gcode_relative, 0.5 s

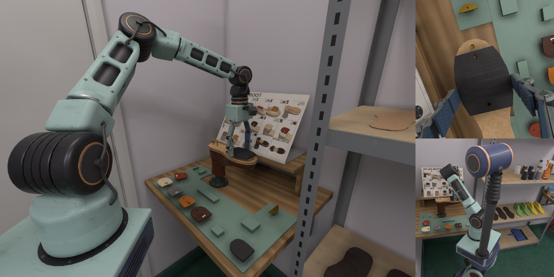R 476 -322 1000, 0 -1 -100, -70 71 -1, 88. Base. Camera -234 -275 1284, 94 11 -32, 10 -99 -4

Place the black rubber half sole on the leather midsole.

G91 G1 X-0.3 Y-0.1 Z-3.5 A0.0 B0.0 C0.0 S83.9
